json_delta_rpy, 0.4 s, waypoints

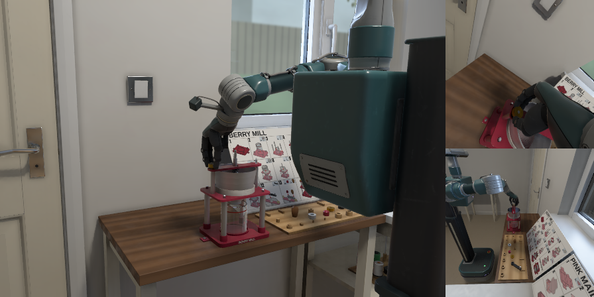R 491 70 222, 0 0 -100, 100 -7 0, 17, tips 13 31 124, 24 61 125, 7 64 126, -10 43 56, -22 42 51. Base. Camera -410 549 445, 86 -49 -18, -49 -87 2

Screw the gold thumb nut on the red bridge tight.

{"arm": {"position": {"x": -0.3, "y": -0.2, "z": -0.8}, "rotation": {"roll": -0.3, "pitch": 0.2, "yaw": -23.9}, "grip": 0.03, "thumb": {"thumb_x": 7.2, "thumb_y": 28.7, "thumb_z": -12.0}, "index": {"index_x": -2.7, "index_y": -14.3, "index_z": -5.2}, "middle": {"middle_x": -1.2, "middle_y": -15.4, "middle_z": -6.5}, "ring": {"ring_x": -0.2, "ring_y": 0.3, "ring_z": -0.2}, "little": {"little_x": 0.4, "little_y": 0.0, "little_z": 0.0}}, "base": {"forward": 0.3, "left": 0.7, "turn_left": 0.0}}
